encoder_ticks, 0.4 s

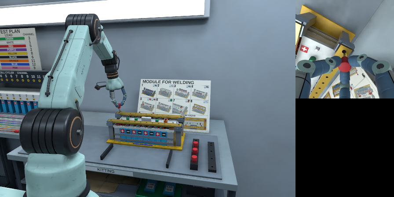R joints -10 34 77 -9 59 15, 580 77 171, 7 -10 -99, 100 -1 7, 15, tips 0 -15 145, 13 7 146, -14 8 146. Torso joints 272. Base. Camera -453 -362 526, 93 24 -28, 25 -97 -3
1933,2429,2924,1948,2719,2218,15,0,-15,145,13,7,146,-14,8,146,272,0,0,2048

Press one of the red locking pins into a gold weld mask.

1933,2428,2922,1948,2722,2217,13,0,9,132,-15,-9,123,15,-9,124,272,0,0,2048
